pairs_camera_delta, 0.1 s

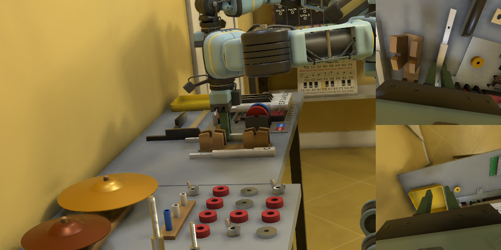R 88 -190 2066, 11 96 26, 96 -4 -26, 32. L 100 22 1617, 11 96 26, 24 -28 93, 13. Base. Camera 468, -11 -96 -26

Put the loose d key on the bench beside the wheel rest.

R: position x=+0 y=+0 z=+0 rotation rx=+0.1 ry=+0.1 rz=+0.1 | L: position x=+0 y=+0 z=+0 grip=+13
